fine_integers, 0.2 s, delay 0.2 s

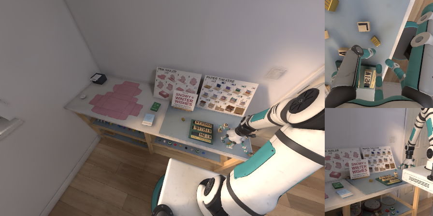R 431 -148 79, -1 0 -100, -74 68 1, 36, tips 0 -26 147, 113 -37 129, 15 21 146, -15 21 147, -113 -37 129. Base. Camera 14 209 828, 59 19 -78, 30 -95 0
43110,-14822,7860,12633,-28710,-89,3610,0,-2597,14676,11260,-3675,12938,1514,2112,14627,-1530,2127,14701,-11267,-3652,12911,0,0,0

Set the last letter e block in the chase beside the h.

41651,-26602,7047,8337,-30265,57,3568,0,-2593,14680,11264,-3639,12920,1520,2123,14623,-1549,2135,14711,-11231,-3675,12944,-6,2,-1
